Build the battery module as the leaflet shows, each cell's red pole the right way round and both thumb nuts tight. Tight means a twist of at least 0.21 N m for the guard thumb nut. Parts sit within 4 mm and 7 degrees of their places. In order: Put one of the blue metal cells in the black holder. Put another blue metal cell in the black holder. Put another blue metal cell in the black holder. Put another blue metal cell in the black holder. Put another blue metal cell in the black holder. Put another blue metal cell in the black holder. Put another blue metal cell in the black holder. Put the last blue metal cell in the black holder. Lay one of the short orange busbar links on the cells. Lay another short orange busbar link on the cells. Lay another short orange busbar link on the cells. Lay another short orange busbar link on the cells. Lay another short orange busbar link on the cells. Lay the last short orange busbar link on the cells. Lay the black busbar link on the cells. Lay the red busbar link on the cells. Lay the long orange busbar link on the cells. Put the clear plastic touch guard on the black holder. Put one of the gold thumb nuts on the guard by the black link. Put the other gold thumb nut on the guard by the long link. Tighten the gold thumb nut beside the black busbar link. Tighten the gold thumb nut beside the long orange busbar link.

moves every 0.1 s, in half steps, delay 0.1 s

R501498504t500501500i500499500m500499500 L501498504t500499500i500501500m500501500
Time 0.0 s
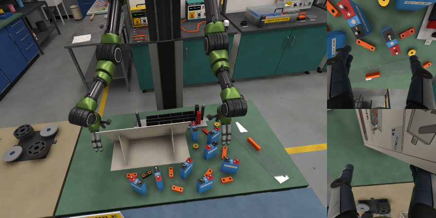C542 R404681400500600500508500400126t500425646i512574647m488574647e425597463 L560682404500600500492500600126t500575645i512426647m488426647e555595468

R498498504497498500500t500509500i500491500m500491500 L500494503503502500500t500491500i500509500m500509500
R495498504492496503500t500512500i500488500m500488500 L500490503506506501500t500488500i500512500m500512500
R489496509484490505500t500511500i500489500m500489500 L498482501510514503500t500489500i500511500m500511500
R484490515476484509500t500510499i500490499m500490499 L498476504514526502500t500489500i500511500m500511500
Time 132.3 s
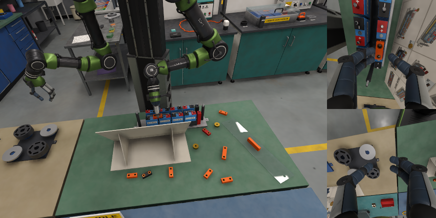C542 R326646444500600500600500503038t500472646i512526647m488526646e404622497 L478670433502600504513504401032t500525645i512476646m488477646e553605480

L523390400500492490500i500499500
L528394389499492488500
L530398383499490488500
L533404380498490491500
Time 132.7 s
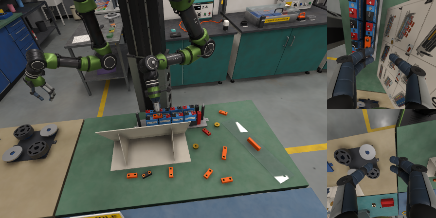C542 R326646444500600500600500503038t500472646i512526647m488526646e404622497 L481654419506600504517503402034t500526645i512475646m488475646e535611491

L537410375499490493500
L542422373499492496500
L546436367498492497500
L550462366496492501500
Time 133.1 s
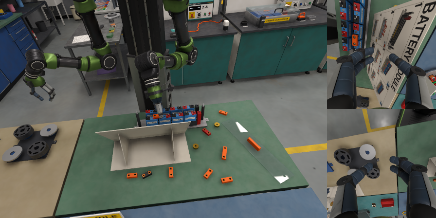C542 R326646444500600500600500503038t500472646i512526647m488526646e404622497 L486641400509599505522503403034t500526645i512475646m488475646e514619481

L553488364495492504500
L553522367494494505500
L554548371494494505500
L551574381492494506500
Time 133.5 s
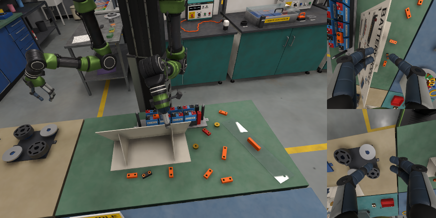C542 R326646444500600500600500503038t500472646i512526647m488526646e404622497 L493639379507600504526502404034t500526645i512475646m488475646e505622467

L550590389492496506500
L545602396492496506500
L543606400492496506500
L543608405
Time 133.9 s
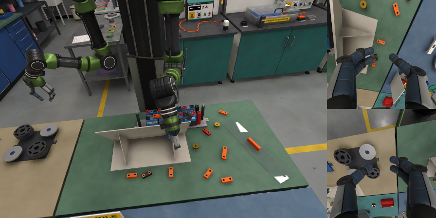C542 R326646444500600500600500503038t500472646i512526647m488526646e404622497 L501652361503600501528500404034t500526645i512475646m488475646e503623458

L541604412497498505500
L533588428
L524566446
L514542469
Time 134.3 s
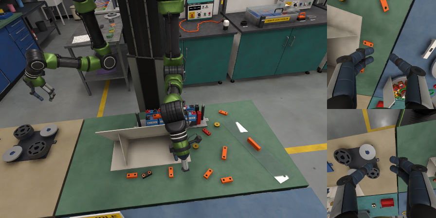C542 R326646444500600500600500503038t500472646i512526647m488526646e404622497 L507667347501600500530500404034t500526645i512475646m488475646e503622449

L507522487498500501500
hold
L498502501
hold
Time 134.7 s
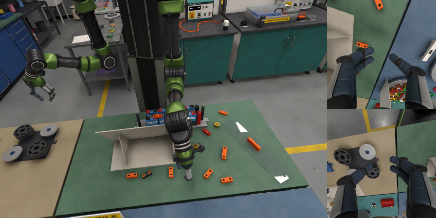C542 R326646444500600500600500503038t500472646i512526647m488526646e404622497 L508671345500600500530500404034t500526645i512475646m488475646e503622448

hold
hold
hold
B499502499
B494509497
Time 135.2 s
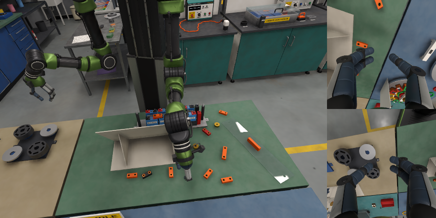C542 R326646444500600500600500503038t500472646i512526647m488526646e405622497 L508671344500600500530500404034t500526645i512475646m488475646e503622448

B488520494
B481531491
B476540489
B471548487
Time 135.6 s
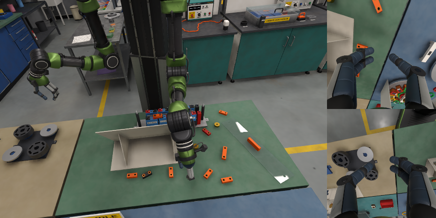C542 R334647449501600500600499501038t500472646i512526647m488526646e418622502 L514671346501600500528500404034t500526645i512475646m488475646e514622450

B468554485
B466558483
B466559482
B466559482
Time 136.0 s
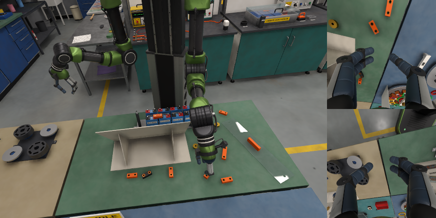C542 R359646461500600500600500496038t500472646i512526647m488526646e444622510 L534671350500600500523500403034t500526645i512475646m488475646e538622453

B467556484
B469551485
B474544487
B479536489
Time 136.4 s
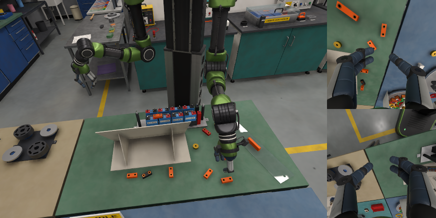C542 R383646471500600500600500492038t500472646i512526647m488526646e468622516 L553671352500600500519500402034t500526645i512475646m488475646e560622455

B484526493
B490516495
hold
hold
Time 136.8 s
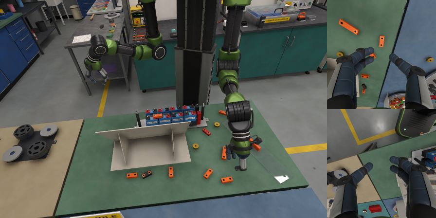C542 R394646476500600500599500490038t500472646i512526647m488526646e477622518 L561671353500600500517500401034t500526645i512475646m488475646e569622456

hold
hold
hold
hold
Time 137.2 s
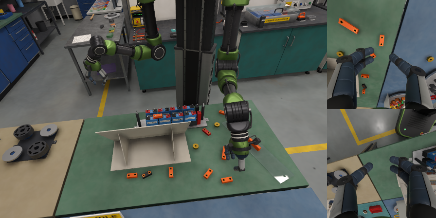C542 R392646475500600500599500490038t500472646i512526647m488526646e477622518 L559671353501600500517500401034t500526645i512475646m488475646e568622456

hold
hold
hold
hold
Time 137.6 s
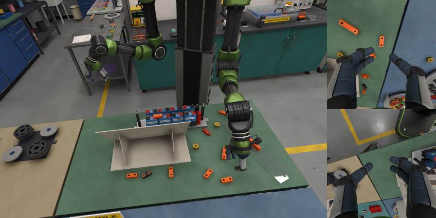C542 R393646475500600500599500490038t500472646i512526647m488526646e477622518 L560671353500600500517500401034t500526645i512475646m488475646e568622456

hold
hold
hold
L501514502
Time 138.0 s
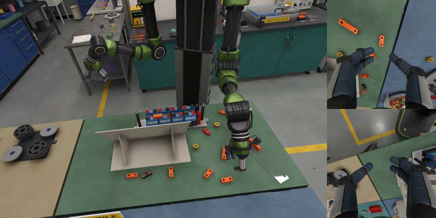C542 R393646475500600500599500490038t500472646i512526647m488526646e477622518 L560671353500600500517500401034t500526645i512475646m488475646e568622456

L500532500
L497562500
L496588498
L496608498
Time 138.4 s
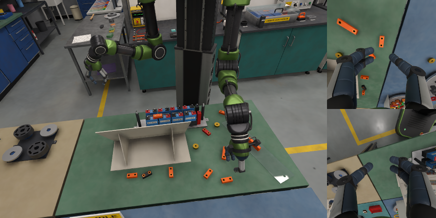C542 R393646475500600500599500490038t500472646i512526647m488526646e477622518 L560677353500600500517500401034t500526645i512475646m488475646e568622456

L497614500
L497602500
L498584501
L500556503
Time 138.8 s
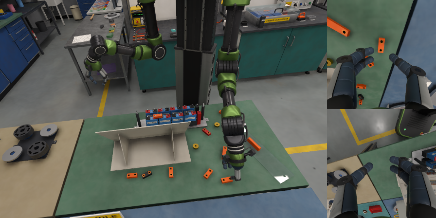C542 R393646475500600500599500490038t500472646i512526647m488526646e477622518 L559693352500600500517500401034t500526645i512475646m488475646e568622453

L500534503
hold
L501506502
hold
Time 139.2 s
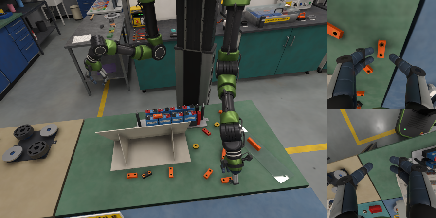C542 R393646475500600500599500490038t500472646i512526647m488526646e477622518 L559699352500600500517500401034t500526645i512475646m488475646e568621453

hold
hold
L501510502501502502500
L501522502t500496500i500504500m500503500
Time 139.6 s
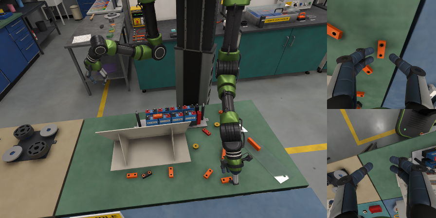C542 R393646475500600500599500490038t500472646i512526647m488526646e477622518 L559699352500600500517500401034t500526645i512475646m488475646e568621453

L501538502i500505500m500504500
L501546502t500496500
L501544502t500496500i500505500m500504500
L501532502t500496500i500505500
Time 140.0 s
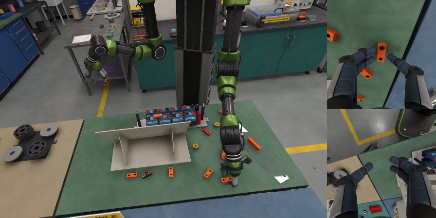C542 R393646475500600500599500490038t500472646i512526647m488526646e477622518 L559706352500600501516501401025t500521645i512480646m488479646e568621450

Lt500496500i500505500m500504500
L500508503t500496500i500505500m500504501
Lt500496500i500505500
Lt500501500i500499500m500504500
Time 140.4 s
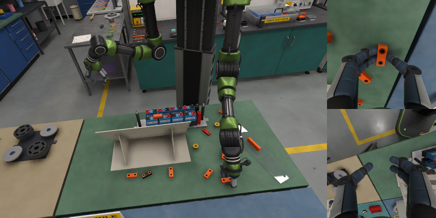C542 R393646475500600500599500490038t500472646i512526647m488526646e477622518 L559708352500600500516500401017t500518646i512484647m488483647e567621450

Lt500497499i500503499m500502499
Lt500491496i500507497m500506497
L501498502t500484494i500512496m500510496
L500490503t500484493i500513495m500511496
L501478507t500485494
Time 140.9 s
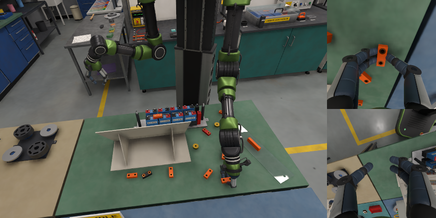C542 R393646475500600500599500490038t500472646i512526647m488526646e477622518 L559708352500600500516500401015t500516645i512485646m488484646e567621450

L495452519
L488428537
L475412565500502500500
L464406590
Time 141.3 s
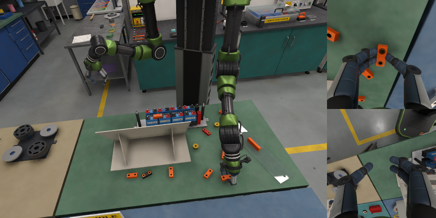C542 R393646475500600500599500490038t500472646i512526647m488526646e477622518 L558701355500600500516500401015t500516644i512485646m488484646e568622457

L452412611
L447420623500502500500
L441432632
L437440636501504502500
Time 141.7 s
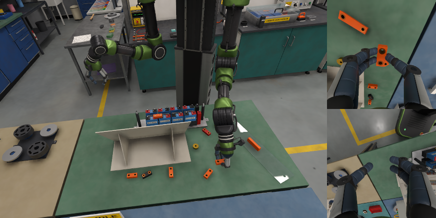C542 R393646476500600500599500490038t500472646i512526647m488526646e477622518 L551688371500600500515500401015t500516644i512485646m488484646e572622474

L432448637
L429452637
L427456636501502502500
L424458636500502500500
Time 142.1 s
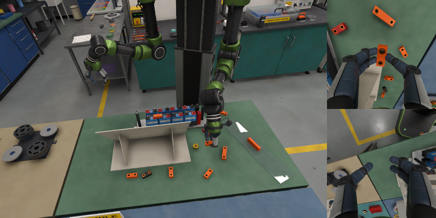C542 R393646475500600500599500490038t500472646i512526647m488526646e477622518 L541680392500600500513500401015t500516644i512485646m488484646e581620486

L420462634
L413464632501504502500
L408468628
L401470623503504500500
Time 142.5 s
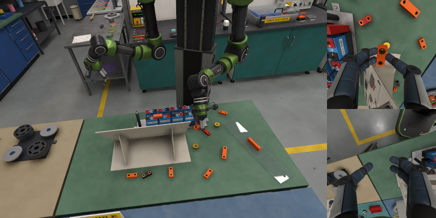C542 R393646476500600500599500490038t500472646i512526647m488526646e477622518 L528674412500600499512499401015t500516644i512485646m488484646e593618485

L395474618
L387478612
L383490597503502500500
L385504580
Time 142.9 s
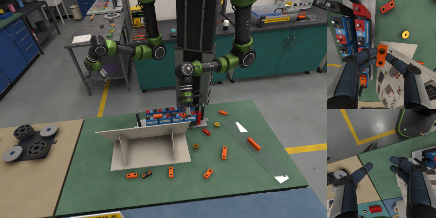C542 R393646475500600500599500490038t500472646i512526647m488526646e477622518 L513670429500600499511499401015t500516644i512485646m488484646e591620474

L403520558
L427532540501502502500
L456532522
L479524512
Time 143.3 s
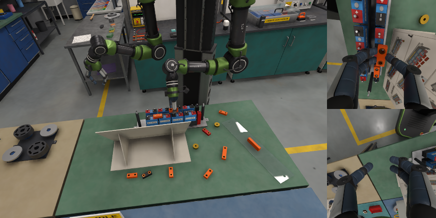C542 R393646475500600500599500490038t500472646i512526647m488526646e477622518 L498673438500600500510500400015t500516644i512485646m488484646e581622469

L494514505
hold
hold
hold
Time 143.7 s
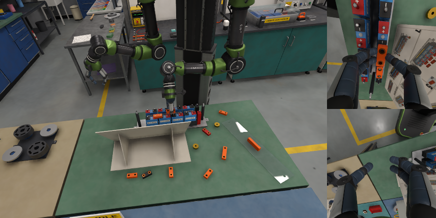C542 R393646475500600500599500490038t500472646i512526647m488526646e477622518 L496676439500600500509500400015t500516644i512485646m488484646e580622469

hold
L501502502502498499500
L500506500503496500500
L500508500504496499500
L500510500504494499500
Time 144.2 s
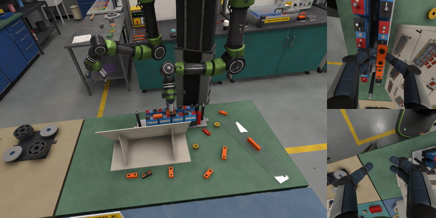C542 R393646475500600500599500490038t500472646i512526647m488526646e477622518 L496676439500600501511501401015t500516644i512485646m488484646e580622469

L501512502
L501514502
L501514502
L501512502
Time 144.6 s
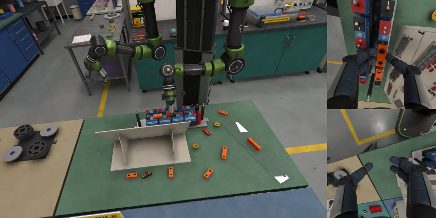C542 R393646475500600500599500490038t500472646i512526647m488526646e477622518 L496678439500600503513503401015t500516644i512485646m488484646e579622469

L501512502
L501512502t500487495i500514494m500512495
L501514502
L503514500
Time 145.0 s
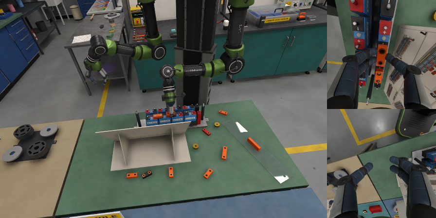C542 R393646475500600500599500490038t500472646i512526647m488526646e477622518 L496680439500600503513502401015t500516645i512485646m488484646e579622469

L503512500
hold
hold
hold
L501500502t500490496i500510496m500509497
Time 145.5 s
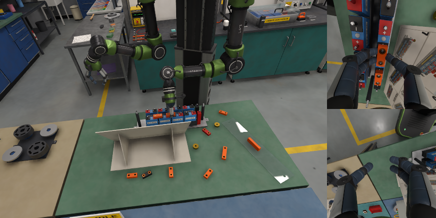C542 R393646475500600500599500490038t500472646i512526647m488526646e477622518 L496682439500600502513502401017t500517645i512484646m488483646e579622469

Lt500496499i500503499m500503499
L501498502t500501500i500499500m500499500
L501496502t500502500i500498500m500498500
L503490500t500503500i500497500m500497500
L503480500500498500500t500500499i500500499m500500499
L507466499500492500500t500504500i500494500m500495500
L514456499500486500500t500506500i500493500m500494500
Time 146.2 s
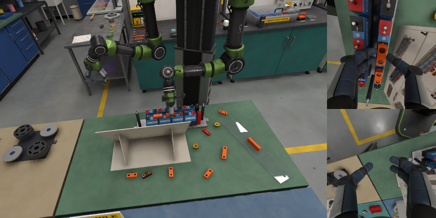C542 R393646475500600500599500490038t500472646i512526647m488526646e477622518 L496679439500600503514503401021t500520644i512482646m488481646e579622469

L523454494500474500500t500506501m500494501
L535460490500462500500
L543468487499454498500
L549474485499450498500t500501500
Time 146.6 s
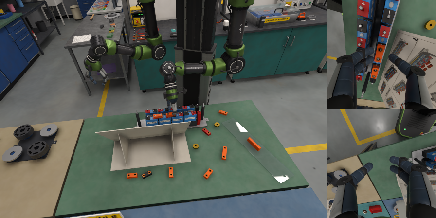C542 R393646475500600500599500490038t500472646i512526647m488526646e477622518 L500673437499600502530503405033t500525645i512476646m488476646e580622469

L550480483498448501500
L552482482498448504500
L551486481495448509500
L548486480493450513500
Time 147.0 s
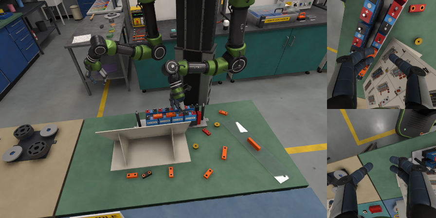C542 R393646475500600500599500490038t500472646i512526647m488526646e477622518 L508670434497600501554503416033t500526645i512475646m488476646e583622471

L548486480491450517500
L547486479489452519500
L547488479490452520500
L546488477489452521500
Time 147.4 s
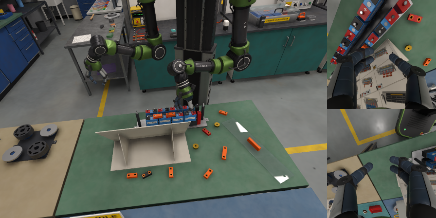C542 R393646475500600500599500490038t500472646i512526647m488526646e477622518 L514668431488599494574505433033t500526645i512475646m488476646e589620474

L544490475489452521500
L543490474489452521500
L542490472490452520500
L541490471490452520500
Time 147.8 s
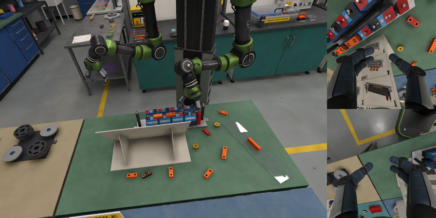C542 R393646475500600500599500490038t500472646i512526647m488526646e477622518 L521667426479597485587511453033t500526645i512475646m488476646e595619479

L539490469491452517500
L541492468494452515500
L540492466494452515500
L537492466497452515500
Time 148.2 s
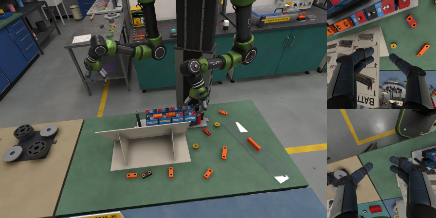C542 R393646475500600500599500490038t500472646i512526647m488526646e477622518 L526665421476594476595518476033t500526645i512475646m488476646e597617484

L536492464497452515500
L533494461497452515500
L532496460497452515500
L531496458495452517500
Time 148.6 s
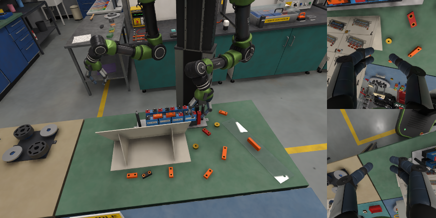C542 R393646475500600500599500490038t500472646i512526647m488526646e477622518 L531664415475591468596526500033t500526645i512475646m488476646e595617488

L531496458495452517500
L528496458495454517500
L527498456498454517500
L524500456498454517500
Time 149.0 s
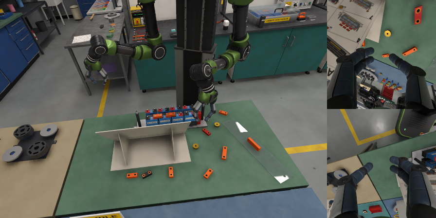C542 R393646475500600500599500490038t500472646i512526647m488526646e477622518 L536664408476588460591535523033t500526645i512475646m488476646e591617490

L524500453499452518500
L521502453499452518500
L520502451500452520500
L517504451500454520500
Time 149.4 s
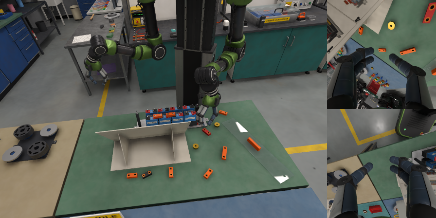C542 R393646475500600500599500490038t500472646i512526647m488526646e477622518 L539664401478586454579543544033t500526645i512475646m488476646e585619490

L516504449502454522500
L513506449502454522500
L513508449500454523500
L512510450500456523500
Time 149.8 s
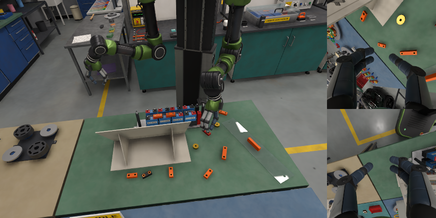C542 R393646475500600500599500490038t500472646i512526647m488526646e477622518 L541665393480584450560551561033t500526645i512475646m488476646e579620487

L509512450501456524500
L508512448506456523500
L506514449510454523500
L503516449513456523500
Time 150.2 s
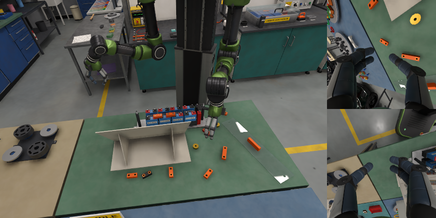C542 R393646475500600500599500490038t500472646i512526647m488526646e477622518 L542667385482583447538555574033t500526645i512475646m488476646e575621481

L502518450514456522500
L500520452514456522500
L499522453514456522500
L499524453517456522500
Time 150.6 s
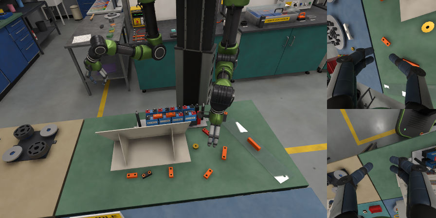C542 R393646475500600500599500490038t500472646i512526647m488526646e477622518 L542671377484585450513552584033t500526645i512475646m488476646e571622473

L497526454519456521500
L497526457520456520500
L495528461524456517500
L494530464524456514500
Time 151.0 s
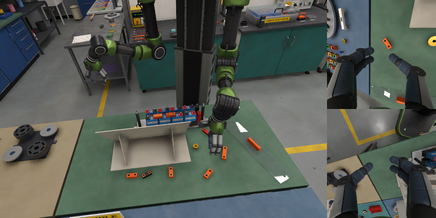C542 R393646475500600500599500490038t500472646i512526647m488526646e477622518 L541675370487589455487543589033t500526645i512475646m488475646e569623464

L496532465529456511500
L495532468530458509500
L493532472535460506500
L493532475537462504500
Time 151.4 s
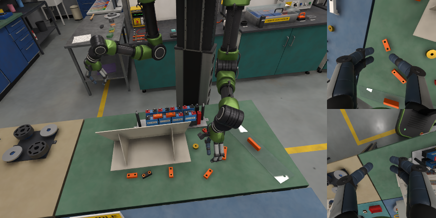C542 R393646475500600500599500490038t500472646i512526647m488526646e477622518 L540680365491594467465528589033t500526645i512475646m488475646e567621453

L496532478537462502500
L495534481537462499500
L495536484534460498500
L496540485530458497500
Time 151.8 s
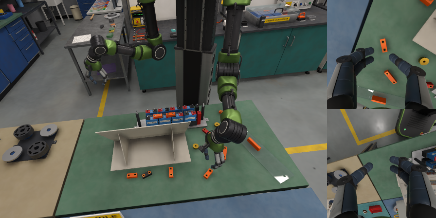C542 R393646475500600500599500490038t500472646i512526647m488526646e477622518 L540686362496599485447511584033t500526645i512475646m488475646e565619440

L497546490526458497500
L497550492523460497500
L499552496516468498500
L499550498512476499500
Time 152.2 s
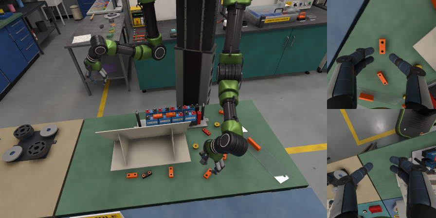C542 R393646475500600500599500490038t500472646i512526647m488526646e477622518 L539693361499600498430501572033t500526645i512475646m488475646e564616432

L500540500
L501528502
hold
hold
